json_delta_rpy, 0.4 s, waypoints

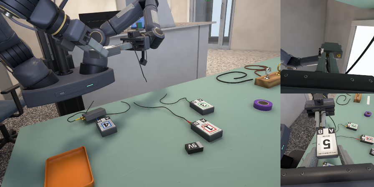R 505 3 278, -16 73 -66, 98 21 0, 54. L 470 87 273, 21 -98 0, 98 21 0, 7. Camera 1022 -207 362, -76 52 -40, 59 80 -9

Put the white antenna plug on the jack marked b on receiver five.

{"right": {"position": {"x": -0.2, "y": -1.1, "z": 0.1}, "rotation": {"roll": 0.2, "pitch": -0.1, "yaw": 0.1}, "grip": 0.41}, "left": {"position": {"x": -0.1, "y": 0.6, "z": 0.1}, "rotation": {"roll": -0.3, "pitch": 0.4, "yaw": 0.0}, "grip": 0.20}}
